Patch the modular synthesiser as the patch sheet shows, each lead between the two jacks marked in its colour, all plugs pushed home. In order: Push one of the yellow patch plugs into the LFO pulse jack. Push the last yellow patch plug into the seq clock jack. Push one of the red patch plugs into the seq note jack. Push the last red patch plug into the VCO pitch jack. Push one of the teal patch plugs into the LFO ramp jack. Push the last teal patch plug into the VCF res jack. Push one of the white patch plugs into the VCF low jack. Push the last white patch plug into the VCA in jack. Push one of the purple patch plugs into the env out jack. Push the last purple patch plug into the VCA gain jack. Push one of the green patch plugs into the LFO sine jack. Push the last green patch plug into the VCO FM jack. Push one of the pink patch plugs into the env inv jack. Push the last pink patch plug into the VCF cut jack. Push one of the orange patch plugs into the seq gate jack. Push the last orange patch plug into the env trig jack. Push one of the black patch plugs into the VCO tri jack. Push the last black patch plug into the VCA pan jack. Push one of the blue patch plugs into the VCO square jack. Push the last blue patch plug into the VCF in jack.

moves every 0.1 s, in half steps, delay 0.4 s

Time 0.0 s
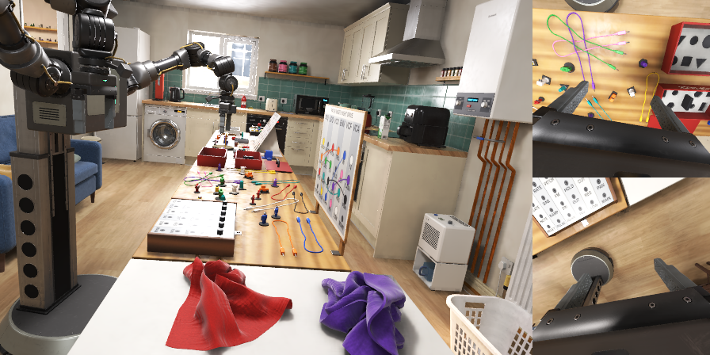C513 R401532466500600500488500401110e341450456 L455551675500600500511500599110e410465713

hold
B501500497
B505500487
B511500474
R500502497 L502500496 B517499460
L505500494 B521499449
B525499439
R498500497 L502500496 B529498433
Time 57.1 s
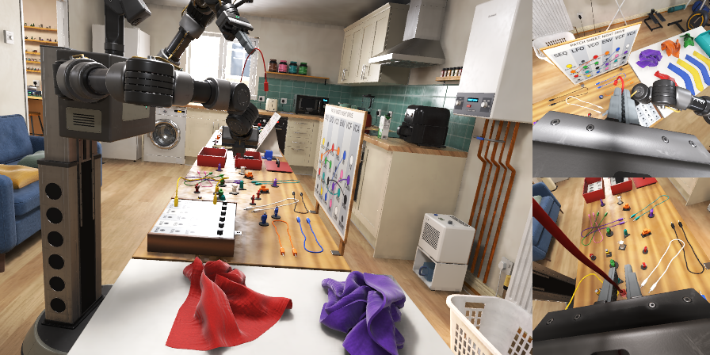C513 R481553549494562579600500508014e436502453 L486472539558570459442500419002e431430627

R500522497462500496500
R499522496465500497500
R499516496470500497500
R501512494479500499510
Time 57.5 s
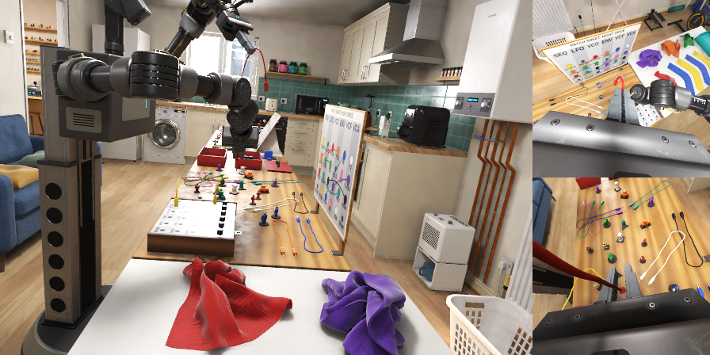C513 R482556549495573568600500508014e440495457 L486472539558570459442500419002e431429627

R500506497487500500500
R500504500494500499500
hold
R499500498
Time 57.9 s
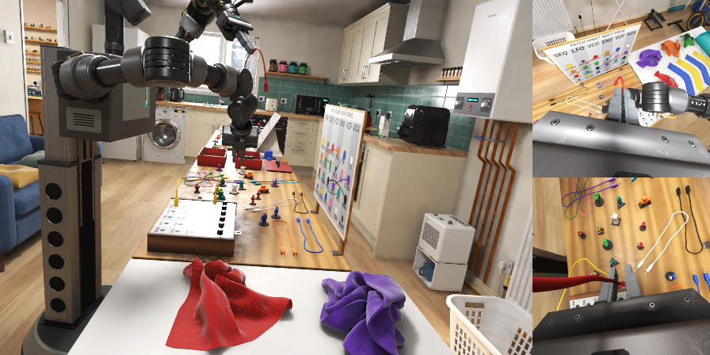C513 R481559548496585552600500508015e444489465 L486472539558570459442500419002e431430627

hold
hold
hold
hold
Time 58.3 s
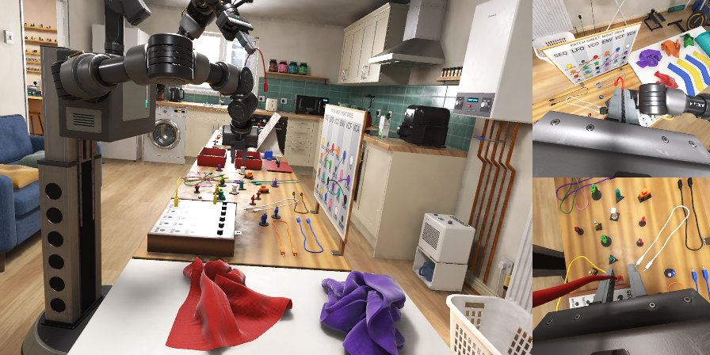C513 R482560548496587550600500508024e444488466 L486472539558570459442500419002e431430627

hold
hold
hold
R495502496
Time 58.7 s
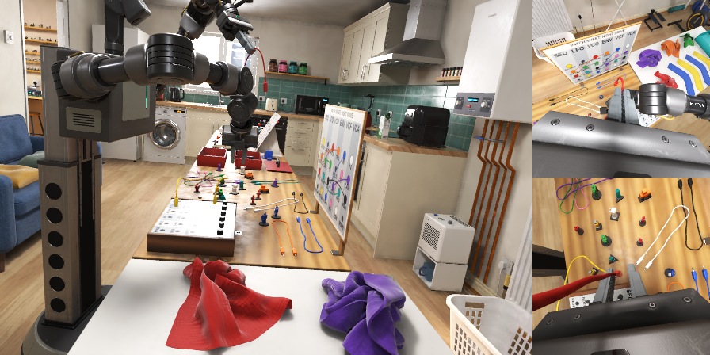C513 R481560548496587550600500508024e444488466 L486472539558570459442500419002e431430627

R491504494
R491502494
hold
hold
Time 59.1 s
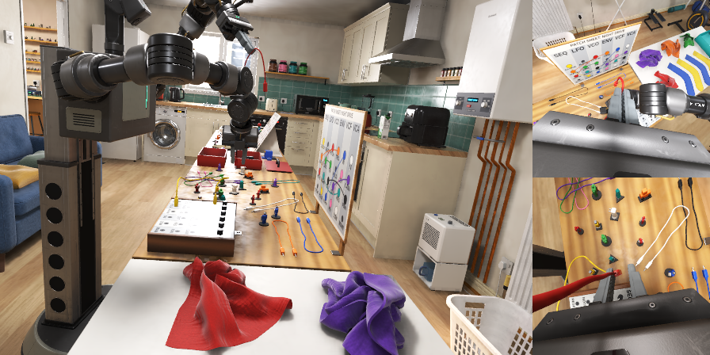C513 R481560548496587550600500508024e444488465 L486472539558570459442500419002e431430627

hold
R500500500500500500476
hold
R500500500
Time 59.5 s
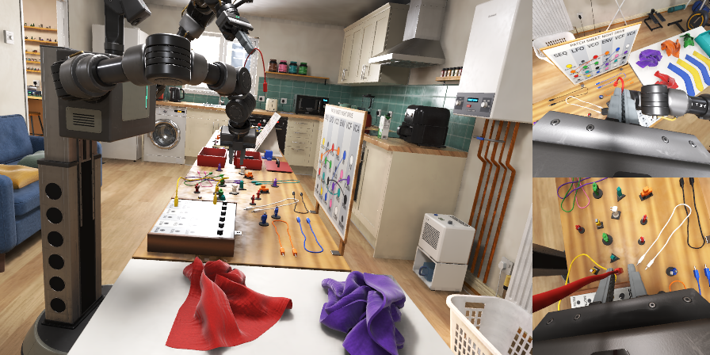C513 R480560547496587550600500508024e443488464 L486472539558570459442500419002e431430627

hold
hold
hold
hold
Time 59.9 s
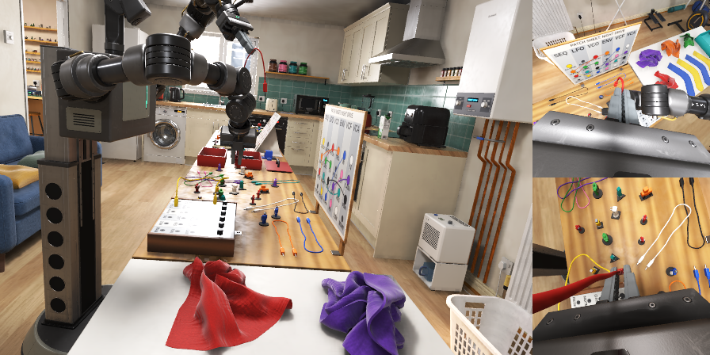C513 R480560547496587550600500508009e443488464 L486472539558570459442500419002e431430627

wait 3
R487500492500492500500
R469500483500482500500 L498502501501502502500
R453500471497470500500 L496516505502508503500
R439502463497462500500 L492534509505516506500
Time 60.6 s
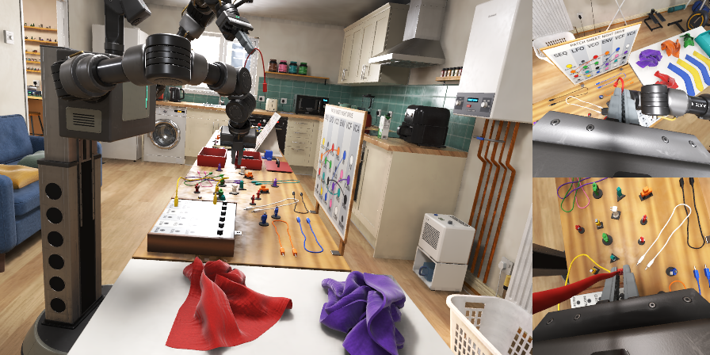C513 R480560547496587550600500508009e443488464 L486472539558570459442500419002e431430627

R423502455497452500500 L486556518507526510500
R412504447497446500500 L482574526512534513500
R410506445497444500500e473478475 L477594533516542515500e547534552
R414512447497446500500e478480481 L472606536519548515500e548540549
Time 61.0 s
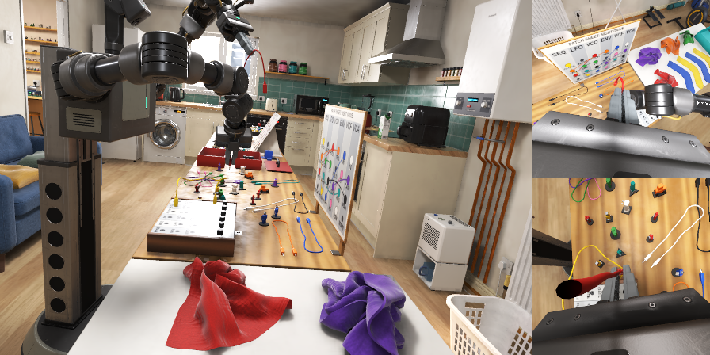C513 R472560542488587548597499524009e441487461 L485475539555572457438500421002e433431629

R430526458500456500500e488494487 L472612539519550515500e548544544
R451538469500470500500 L472608539521550514500
R471540482498482501500 L477596535520544513500
R480532487498488501500 L479582529517538509500
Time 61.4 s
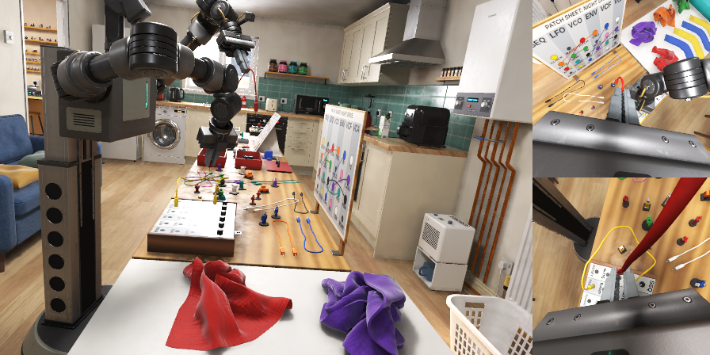C513 R456562532473588540582499557009e436484456 L481492545536581453420501440002e442437638

L484560522514528505500
R495506496 L489540516510520503500
L494520509
R500500500
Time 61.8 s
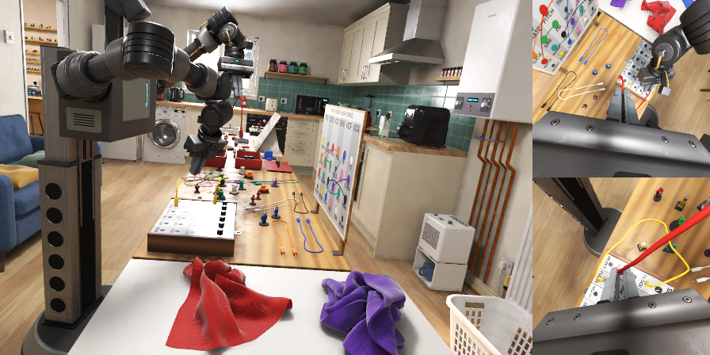C513 R449568527467588535572500569009e436486455 L477511552515589456406500467002e450445643

hold
hold
hold
hold
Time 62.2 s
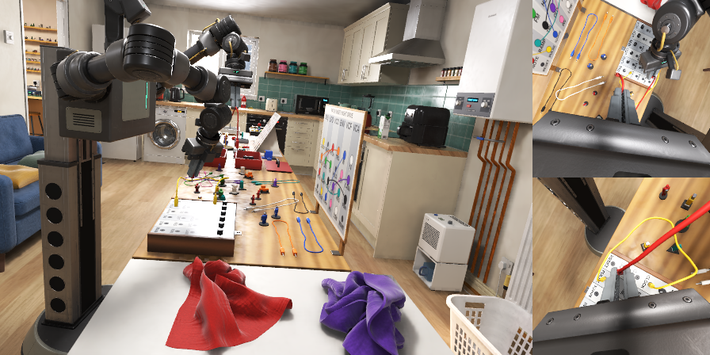C513 R448569527467588534572500570009e436486455 L475517554510591459403500475002e451447643

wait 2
R500516500 L498516501
R500534500 L498532501
R498554501 L498550501
R500560500500500497500 L502554499
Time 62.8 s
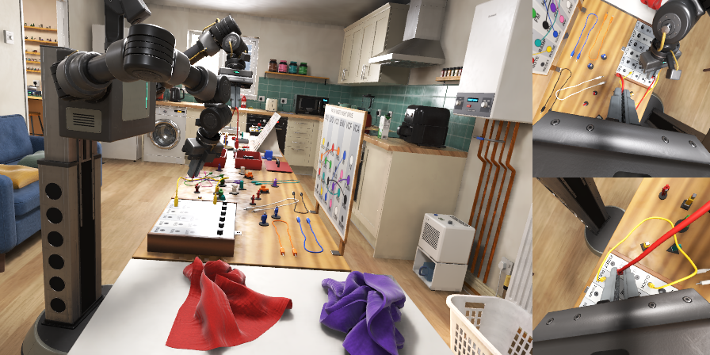C513 R448569527467588534572500570009e436486455 L475516554510591459403500475002e451447643

R500554500 L500550500
R500540500 L500536500
R498522501 L498520501
R498510501 L498510501
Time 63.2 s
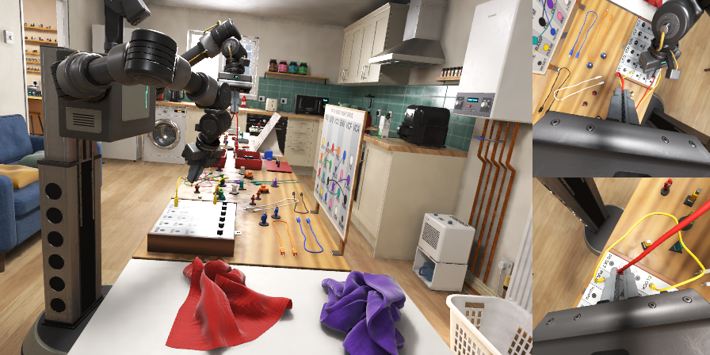C513 R448576527467588534572500570009e438492455 L475523554510591459403500475002e454451643

hold
hold
hold
hold
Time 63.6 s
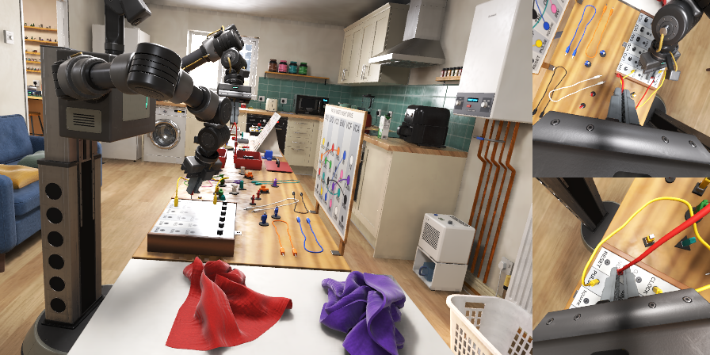C513 R448583527468588534572499570009e438496455 L475529554510591459403500475002e456454643

hold
hold
R500500500
hold
hold
